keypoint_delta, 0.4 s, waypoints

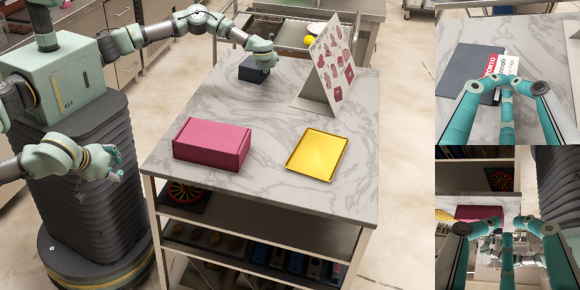R -280 700 778, 28 73 62, -69 -30 66, 22, tips 0 -19 146, 16 9 147, -16 10 146. L 224 772 1535, 22 62 75, 94 -35 1, 0, tips 0 6 147, 7 -3 146, -7 -5 147. Base. Camera 867, 0 62 78, 100 0 0

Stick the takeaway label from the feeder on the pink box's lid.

R501500500502501498496499504t500500500i500501500m499500500 L503458507493520484493518483t500493496i492504496m509506495
